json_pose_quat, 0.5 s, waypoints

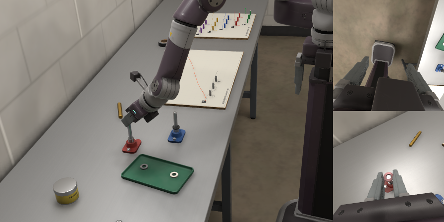R 365 -599 109, -18 -69 -70, -97 25 1, 23. L 412 -38 317, 0 0 -100, 0 -100 0, 94. Camera 1392 37 840, -77 -38 -51, -40 91 -8
{"right": {"position": [0.365, -0.599, 0.109], "rotation": [0.309, 0.566, -0.727, 0.235], "gripper": 0.023}, "left": {"position": [0.412, -0.038, 0.317], "rotation": [0.001, -1.000, 0.000, 0.001], "gripper": 0.094}}

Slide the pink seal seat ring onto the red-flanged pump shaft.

{"right": {"position": [0.365, -0.598, 0.107], "rotation": [0.308, 0.567, -0.728, 0.233], "gripper": 0.017}}
